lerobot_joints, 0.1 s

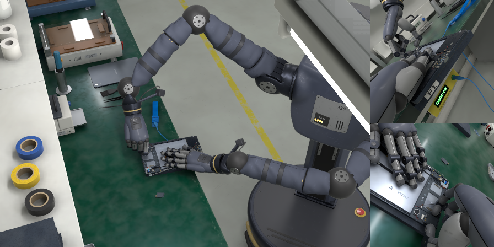R joints -16 130 -32 86 9 50 83, 432 -541 813, -2 -2 -100, 76 65 -3, 9, tips 18 30 107, 18 63 108, 6 45 63, -10 43 56, -22 42 51. L joints 76 -19 -91 66 81 -28 -5, 408 -379 760, 3 -40 -92, -4 92 -40, 31, tips 56 -104 74, 26 -145 95, 5 -154 101, -17 -145 98, -40 -123 85. Torso joints 483. Camera 1495 156 2207, -63 -32 -71, -44 90 -1
{"right_j1.pos": -16.0, "right_j2.pos": 130.1, "right_j3.pos": -31.7, "right_j4.pos": 86.4, "right_j5.pos": 8.8, "right_j6.pos": 50.0, "right_j7.pos": 82.7, "right_grip.pos": 9, "right_thumb_x.pos": 17.8, "right_thumb_y.pos": 30.2, "right_thumb_z.pos": 106.6, "right_index_x.pos": 17.8, "right_index_y.pos": 63.2, "right_index_z.pos": 108.4, "right_middle_x.pos": 6.2, "right_middle_y.pos": 45.0, "right_middle_z.pos": 62.8, "right_ring_x.pos": -10.5, "right_ring_y.pos": 43.2, "right_ring_z.pos": 55.9, "right_little_x.pos": -21.9, "right_little_y.pos": 41.8, "right_little_z.pos": 50.8, "left_j1.pos": 76.5, "left_j2.pos": -18.7, "left_j3.pos": -90.9, "left_j4.pos": 65.9, "left_j5.pos": 80.9, "left_j6.pos": -27.6, "left_j7.pos": -5.3, "left_grip.pos": 32, "left_thumb_x.pos": 55.5, "left_thumb_y.pos": -103.7, "left_thumb_z.pos": 73.8, "left_index_x.pos": 26.4, "left_index_y.pos": -144.8, "left_index_z.pos": 95.5, "left_middle_x.pos": 4.5, "left_middle_y.pos": -153.7, "left_middle_z.pos": 101.2, "left_ring_x.pos": -17.3, "left_ring_y.pos": -144.9, "left_ring_z.pos": 97.8, "left_little_x.pos": -40.1, "left_little_y.pos": -123.2, "left_little_z.pos": 84.8, "t1.pos": 483.5}

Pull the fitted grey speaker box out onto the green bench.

{"right_j1.pos": -16.8, "right_j2.pos": 129.7, "right_j3.pos": -31.1, "right_j4.pos": 85.6, "right_j5.pos": 8.7, "right_j6.pos": 50.3, "right_j7.pos": 82.7, "right_grip.pos": 1, "right_thumb_x.pos": 17.8, "right_thumb_y.pos": 35.2, "right_thumb_z.pos": 106.6, "right_index_x.pos": 18.8, "right_index_y.pos": 57.2, "right_index_z.pos": 108.4, "right_middle_x.pos": 6.3, "right_middle_y.pos": 44.1, "right_middle_z.pos": 73.8, "right_ring_x.pos": -9.5, "right_ring_y.pos": 40.2, "right_ring_z.pos": 65.9, "right_little_x.pos": -20.9, "right_little_y.pos": 38.8, "right_little_z.pos": 59.8, "left_j1.pos": 76.7, "left_j2.pos": -20.2, "left_j3.pos": -91.4, "left_j4.pos": 63.1, "left_j5.pos": 83.0, "left_j6.pos": -30.7, "left_j7.pos": -6.8, "left_grip.pos": 17, "left_thumb_x.pos": 57.5, "left_thumb_y.pos": -102.8, "left_thumb_z.pos": 73.9, "left_index_x.pos": 26.9, "left_index_y.pos": -148.4, "left_index_z.pos": 88.4, "left_middle_x.pos": 5.8, "left_middle_y.pos": -137.5, "left_middle_z.pos": 116.5, "left_ring_x.pos": -17.3, "left_ring_y.pos": -143.9, "left_ring_z.pos": 97.8, "left_little_x.pos": -39.8, "left_little_y.pos": -122.3, "left_little_z.pos": 85.4, "t1.pos": 482.8}
